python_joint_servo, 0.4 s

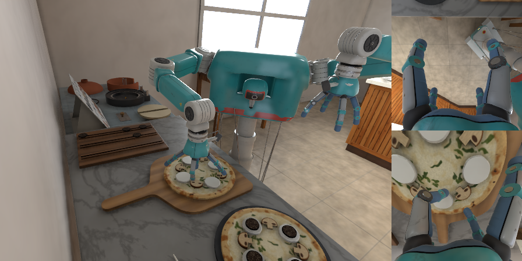R joints 83 37 -81 70 92 -80 46, 553 -163 928, 0 0 -100, 100 7 0, 44, tips 0 -29 124, 96 0 108, 0 29 123, -96 0 108. L joints 98 63 -71 103 -70 97 -27, 436 217 1137, 0 0 -100, 0 -100 0, 126, tips 0 73 123, 73 0 123, 0 -73 123, -73 0 123. Torso joints 467. Base. Camera 1115 -53 1375, -87 -18 -46, -23 97 6
right.servo_j([1.455, 0.643, -1.416, 1.229, 1.608, -1.402, 0.800])
right.gripper.move(0.044)
right.move_thumb(0.000, -0.029, 0.124)
right.move_index(0.096, 0.000, 0.108)
right.move_middle(0.000, 0.029, 0.123)
right.move_ring(-0.096, 0.000, 0.108)
left.servo_j([1.714, 1.094, -1.232, 1.794, -1.229, 1.701, -0.473])
left.gripper.move(0.126)
left.move_thumb(0.000, 0.073, 0.123)
left.move_index(0.073, 0.000, 0.123)
left.move_middle(0.000, -0.073, 0.123)
left.move_ring(-0.073, 0.000, 0.123)
torso.move(0.467)
base.move(0.000, 0.000, 0.000)

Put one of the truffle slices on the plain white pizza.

right.servo_j([1.413, 0.961, -1.419, 1.613, 1.609, -1.379, 0.791])
right.gripper.move(0.050)
right.move_thumb(0.000, -0.032, 0.124)
right.move_index(0.097, 0.000, 0.108)
right.move_middle(0.000, 0.031, 0.123)
left.servo_j([1.710, 1.095, -1.233, 1.797, -1.232, 1.697, -0.473])
torso.move(0.469)
